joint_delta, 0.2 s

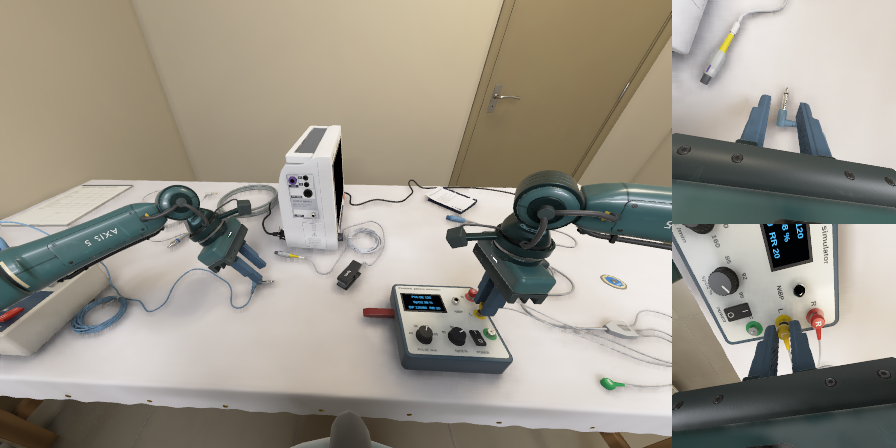R joints 115 60 -114 120 -80 83 -34, 388 -248 78, 0 0 -100, 100 1 0, 14. L joints 68 57 -68 98 -78 73 -49, 483 199 43, 6 -52 -85, -100 -9 -2, 30. Torso joints 230. Base. Camera 118 4 426, 82 4 -57, 5 -100 0

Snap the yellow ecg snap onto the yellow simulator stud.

R499500500500499499500486
